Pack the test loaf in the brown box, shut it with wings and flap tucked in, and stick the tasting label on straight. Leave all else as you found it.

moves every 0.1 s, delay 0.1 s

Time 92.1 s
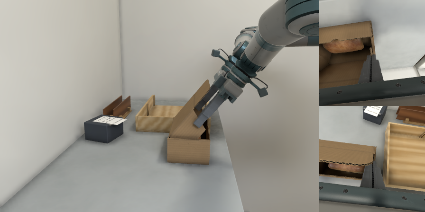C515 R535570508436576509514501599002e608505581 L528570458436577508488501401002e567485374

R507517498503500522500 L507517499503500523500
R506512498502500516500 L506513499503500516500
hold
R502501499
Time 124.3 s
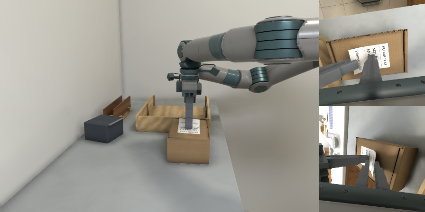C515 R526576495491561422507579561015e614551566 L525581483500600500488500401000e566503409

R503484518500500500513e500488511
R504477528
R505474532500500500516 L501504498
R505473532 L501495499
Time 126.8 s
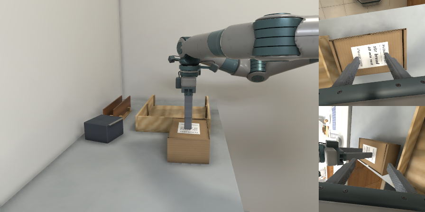C515 R528559520491562422507579561098e617540579 L524576484500600500488500401076e566500409

L497446464500500500513
L496446460
L496450462
L497464472500500499500
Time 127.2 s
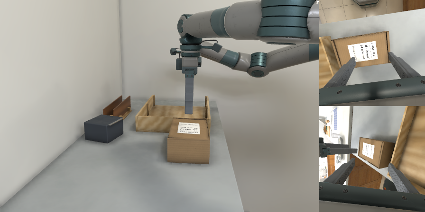C515 R530553530491562422507579561100e618536583 L523559474500600500488500401100e565490399

R501498499 L500479485
hold
hold
R501499499
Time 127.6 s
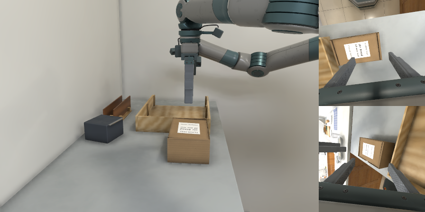C515 R530553530491562422507579561100e618535583 L522550467500600500488500401100e566485393

hold
hold
hold
L502499498
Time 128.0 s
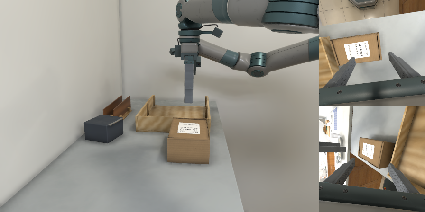C515 R530553530491562422507579561100e618535583 L522550467501600500488500401100e566485393

R501499498
hold
hold
hold
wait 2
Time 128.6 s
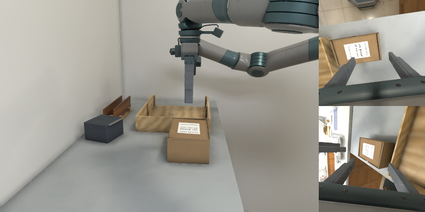C515 R530553530491562422507579561100e618535583 L522550467500600500488500401100e566485393

hold
hold
hold
hold
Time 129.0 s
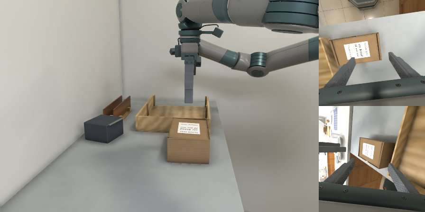C515 R530553530491562422507579561100e618535583 L522550467500600500488500401100e566485393

hold
hold
hold
hold
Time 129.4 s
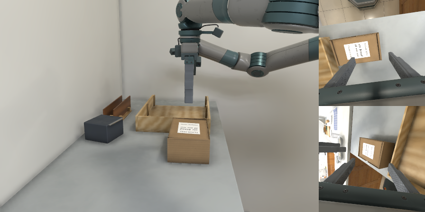C515 R530553530491562422507579561100e618535583 L522550467500600500488500401100e566485393

done
